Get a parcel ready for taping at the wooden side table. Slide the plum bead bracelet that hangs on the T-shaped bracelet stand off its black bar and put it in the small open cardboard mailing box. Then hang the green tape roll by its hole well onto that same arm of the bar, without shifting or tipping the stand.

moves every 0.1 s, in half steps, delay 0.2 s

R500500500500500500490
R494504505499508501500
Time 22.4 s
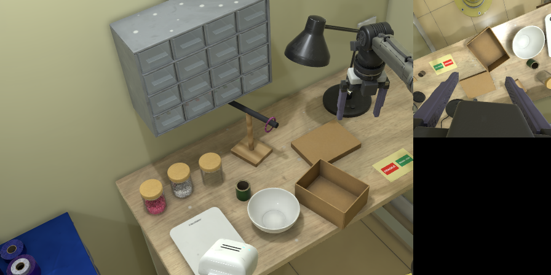C545 R568736495494600505400495494080e588672421

R482510513495522507500
R470518521494536511500
R461524529492550515500
R456526534491556516500
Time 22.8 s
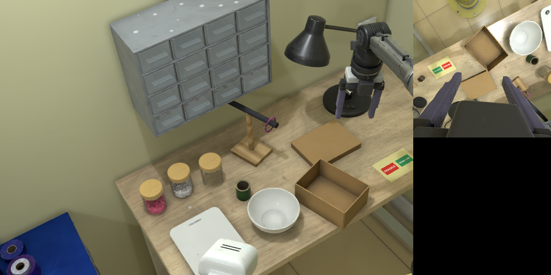C545 R565737497492600504400492505070e588673423

R453528537489558518500
R453530537490560519500
R453530537490560519500
R453528537490560519500
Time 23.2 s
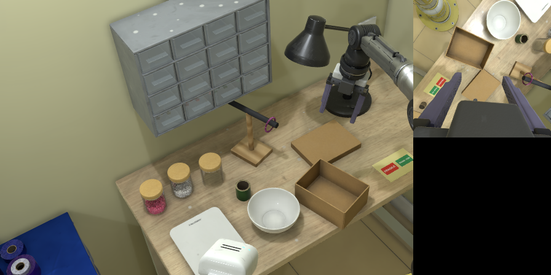C545 R556743505480598502413482546070e586676432

R454528538489560518500
R454528538489560518500
R454530538490560519500
R455530540492560518500
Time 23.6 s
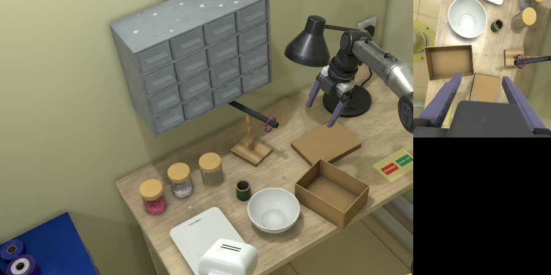C545 R545749513469595506446477581070e583680438

R457532539489560518500
R457532539489560518500
R458532537490560519500
R458532537490560519500
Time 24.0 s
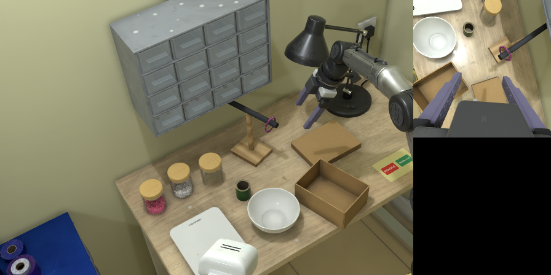C545 R536756521461591514490480598070e581683443

R461536537489560518500
R462536536491558516500
R464536535491556516500
R471534528492548515500
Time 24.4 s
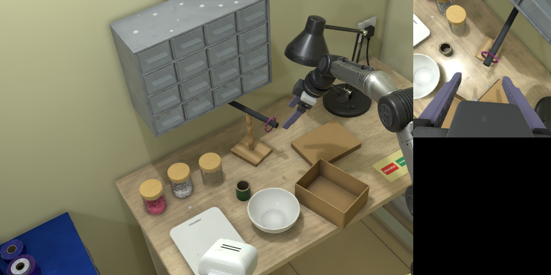C545 R527764530458587526537490593070e577687447

R480526520495538512500
R491516511497524508500
R497506505
hold
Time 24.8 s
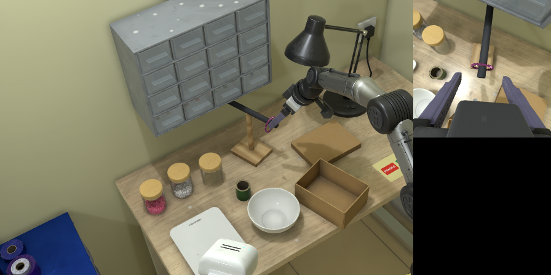C545 R521770535460584535565500576070e572690450

hold
R499502501500500500495
R490518506
R481534512
R478542514
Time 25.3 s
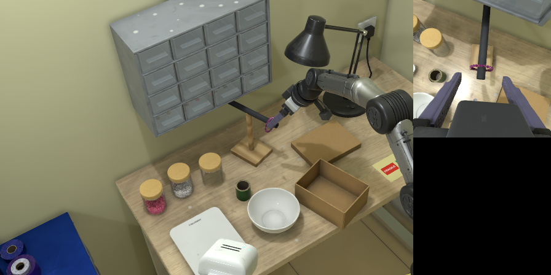C545 R521771535460584536567500575067e572691451

R479540516501500499500
R482538516
R485532513
R491518508
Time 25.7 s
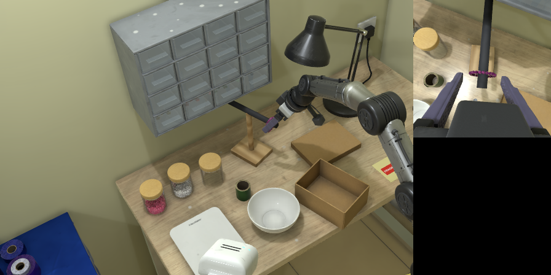C545 R516779539460584536567500575065e568696455

hold
hold
hold
R500500500500500500497
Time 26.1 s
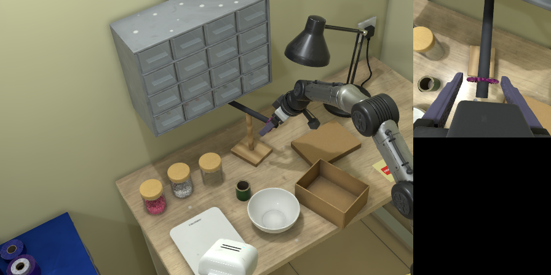C545 R514783540460584536567500575065e567699458

hold
R500500500500500500497
hold
R500500500500500500497
